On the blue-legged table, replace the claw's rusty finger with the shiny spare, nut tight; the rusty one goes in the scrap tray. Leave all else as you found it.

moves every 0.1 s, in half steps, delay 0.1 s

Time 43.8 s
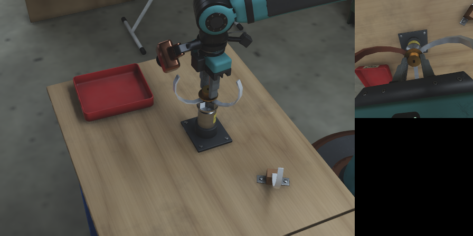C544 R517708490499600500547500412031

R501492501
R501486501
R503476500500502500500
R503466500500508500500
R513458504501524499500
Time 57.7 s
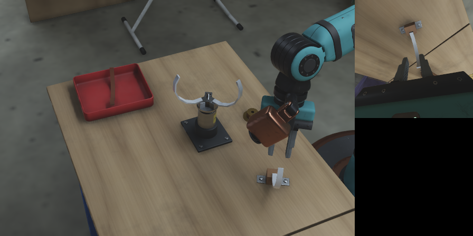C544 R555715441495596472599501485027

R504536501
R501518501
hold
hold
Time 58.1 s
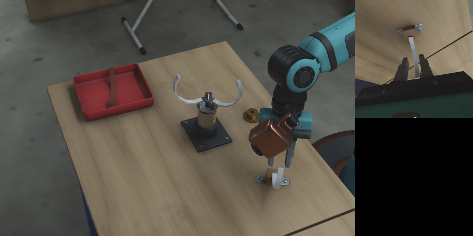C544 R556720441496595470599500488027

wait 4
R501498501
hold
hold
R501512501
R501528501
R501550501
R501564501
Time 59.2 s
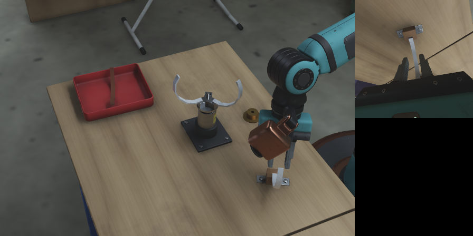C544 R556723441496595470599500488027

R501566501
R501558501500502500500
R501538501
R501522501
